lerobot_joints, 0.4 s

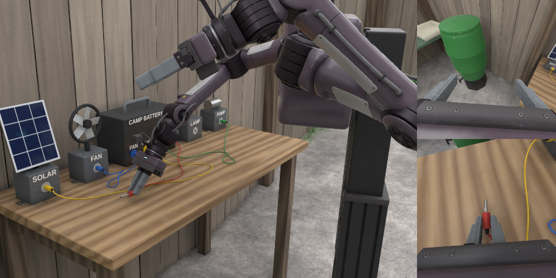R joints 72 23 -111 74 -20 -2 -101, 577 27 40, 32 55 -77, 87 -50 0, 15. L joints 107 140 -55 141 -72 7 -75, 309 509 496, 82 28 -50, 25 -96 -13, 110. Torso joints 783. Base. Camera 10 1209 635, 25 -92 -31, -96 -27 2
{"right_j1.pos": 72.4, "right_j2.pos": 23.0, "right_j3.pos": -111.3, "right_j4.pos": 74.4, "right_j5.pos": -19.6, "right_j6.pos": -1.7, "right_j7.pos": -101.4, "right_grip.pos": 13, "left_j1.pos": 107.0, "left_j2.pos": 139.9, "left_j3.pos": -54.5, "left_j4.pos": 140.9, "left_j5.pos": -72.5, "left_j6.pos": 6.8, "left_j7.pos": -75.1, "left_grip.pos": 100, "t1.pos": 782.6, "forward.pos": 0.0, "left.pos": 0.0, "turn_left.pos": 0.0}

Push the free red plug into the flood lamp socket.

{"right_j1.pos": 74.2, "right_j2.pos": 39.5, "right_j3.pos": -110.4, "right_j4.pos": 90.6, "right_j5.pos": -19.5, "right_j6.pos": -10.5, "right_j7.pos": -97.1, "right_grip.pos": 0, "left_j1.pos": 107.0, "left_j2.pos": 139.9, "left_j3.pos": -54.7, "left_j4.pos": 140.8, "left_j5.pos": -72.4, "left_j6.pos": 6.7, "left_j7.pos": -75.2, "left_grip.pos": 100, "t1.pos": 782.6, "forward.pos": 0.1, "left.pos": 0.0, "turn_left.pos": 0.0}
